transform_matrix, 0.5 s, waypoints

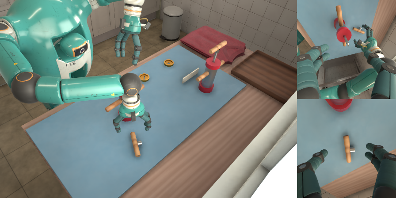R 570 -128 958, 0 3 -100, 70 71 2, 92, tips 0 -55 146, 12 54 147, -12 54 146. L 456 -7 1170, 12 -38 -92, 91 -32 25, 84, tips 0 51 145, 12 -50 147, -12 -49 147. Base. Camera 893 -536 1683, -36 57 -73, 82 57 4
right matrix: -0.713 0.701 0.002 0.570 0.700 0.713 0.028 -0.128 0.018 0.021 -1.000 0.958; gripper: 0.092; thumb: 0.000 -0.055 0.146; index: 0.012 0.054 0.147; middle: -0.012 0.054 0.146
left matrix: 0.386 0.914 0.123 0.456 0.869 -0.315 -0.382 -0.007 -0.310 0.255 -0.916 1.170; gripper: 0.084; thumb: 0.000 0.051 0.145; index: 0.012 -0.050 0.147; middle: -0.012 -0.049 0.147
base: 0.000 0.000 0.000

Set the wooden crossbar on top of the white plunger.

right matrix: -0.749 0.662 -0.008 0.571 0.662 0.749 -0.019 -0.127 -0.006 -0.019 -1.000 0.953; index: 0.012 0.055 0.147; middle: -0.012 0.053 0.146
left matrix: 0.966 0.157 0.204 0.452 0.255 -0.690 -0.677 0.005 0.034 0.707 -0.707 1.125; thumb: 0.000 0.052 0.145; middle: -0.012 -0.050 0.147
